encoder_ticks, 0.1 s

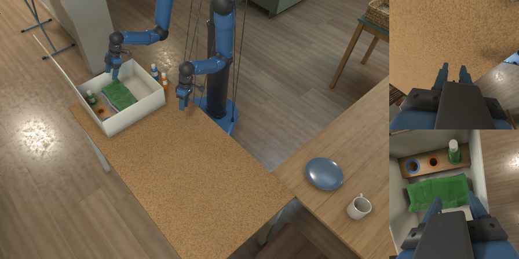R joints -6 10 109 -3 -96 5, 561 -172 187, 39 0 -92, 0 -100 0, 64. L joints 8 -12 132 -5 -105 -74, 384 275 169, 23 12 -97, -87 -41 -26, 30. Torso joints 737. Base. Camera 990 1158 1408, -36 -47 -81, -78 63 -2
1975,2165,3286,2019,952,2110,64,2135,1910,3550,1992,848,1200,30,737,0,0,2048

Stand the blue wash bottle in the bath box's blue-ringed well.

1954,2096,3378,2011,920,2128,64,2135,1910,3550,1992,848,1201,30,737,0,0,2048
